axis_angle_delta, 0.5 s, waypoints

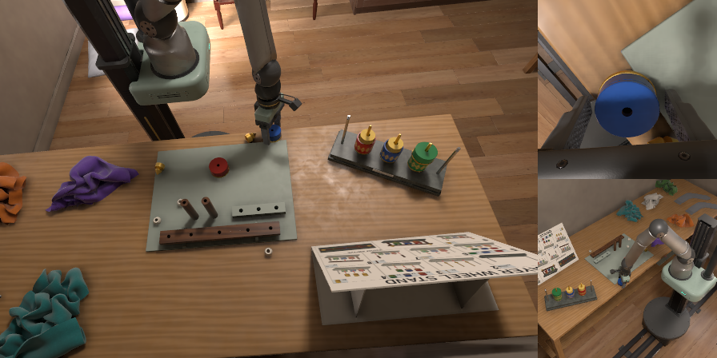R 345 -255 22, 0 -16 -99, -47 -87 14, 72. Base. Camera 351 -855 833, -3 47 -88, 100 -6 -6

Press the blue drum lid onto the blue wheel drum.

position: 0.0 0.0 0.0; rotation: -0.16 -0.75 0.64 0.1; gripper: 4.4
base: 0.0 0.0 0.0
